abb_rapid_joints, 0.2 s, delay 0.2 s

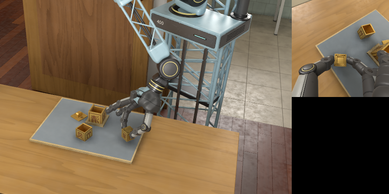R joints 15 61 44 132 55 -63 52, 601 140 67, 51 -18 -84, -26 -96 5, 30, tips 0 -28 175, 30 112 166, 0 25 177, -30 112 167. Torso joints 613. Camera 1535 868 1005, -68 -48 -55, -62 78 7
MoveAbsJ [15.1,61.3,44.1,132.5,54.5,-62.9,51.5], vmax, fine, tool0;
g_MoveTo 29.7;
Set_thumb [0.0,-27.7,175.0];
Set_index [30.3,112.2,166.5];
Set_middle [0.0,25.3,177.1];
Set_ring [-30.3,112.3,166.7];
Set_torso [613.5];

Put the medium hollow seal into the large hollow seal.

MoveAbsJ [26.2,52.9,43.9,135.8,47.6,-50.2,39.7], vmax, fine, tool0;
g_MoveTo 15.1;
Set_thumb [0.0,-4.1,166.1];
Set_index [30.3,99.7,174.4];
Set_middle [0.0,-9.7,162.0];
Set_ring [-30.3,99.2,174.9];
